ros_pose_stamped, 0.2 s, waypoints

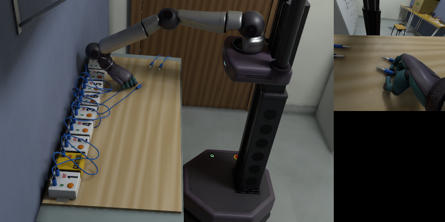R 569 15 12, -23 -37 -90, -85 53 0, 10, tips 17 29 106, 17 65 108, 6 44 74, -10 40 66, -21 39 59. Base. Camera 455 1613 1111, -4 -79 -61, -100 -1 7
pose: {position: {x: 0.5693, y: 0.0146, z: 0.0123}, orientation: {x: 0.472, y: -0.852, z: 0.109, w: 0.197}}
gripper: {position: 0.0103}
thumb: {thumb_x: 0.0174, thumb_y: 0.0292, thumb_z: 0.1063}
index: {index_x: 0.0174, index_y: 0.0654, index_z: 0.1079}
middle: {middle_x: 0.0063, middle_y: 0.0436, middle_z: 0.0742}
ring: {ring_x: -0.0097, ring_y: 0.0401, ring_z: 0.0659}
little: {little_x: -0.0210, little_y: 0.0392, little_z: 0.0592}
base: {forward: 0.0000, left: 0.0000, turn_left: 0.000}

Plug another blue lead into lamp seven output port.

pose: {position: {x: 0.5695, y: 0.0140, z: 0.0099}, orientation: {x: 0.472, y: -0.852, z: 0.109, w: 0.197}}
gripper: {position: 0.0105}
thumb: {thumb_x: 0.0173, thumb_y: 0.0286, thumb_z: 0.1062}
index: {index_x: 0.0174, index_y: 0.0653, index_z: 0.1075}
middle: {middle_x: 0.0063, middle_y: 0.0437, middle_z: 0.0744}
ring: {ring_x: -0.0099, ring_y: 0.0399, ring_z: 0.0652}
little: {little_x: -0.0211, little_y: 0.0393, little_z: 0.0587}
base: {forward: 0.0000, left: 0.0001, turn_left: 0.000}
